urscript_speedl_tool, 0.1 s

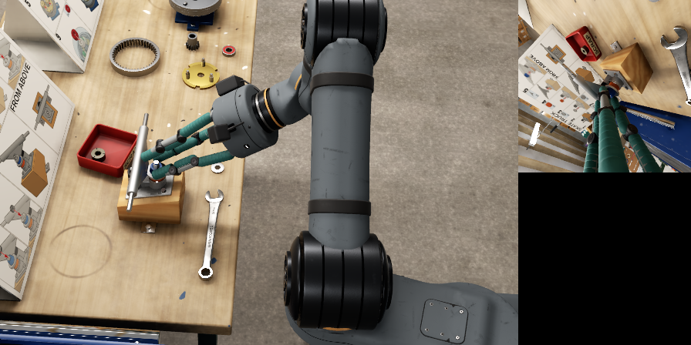R -118 960 798, -82 57 -3, 57 82 2, 23. Camera 1076, 4 77 63, 100 -5 0

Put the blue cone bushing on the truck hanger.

speedl(in_tool([0.000, 0.000, 0.000, 0.00, 0.00, 0.00]), a=5)
rq_move(189)
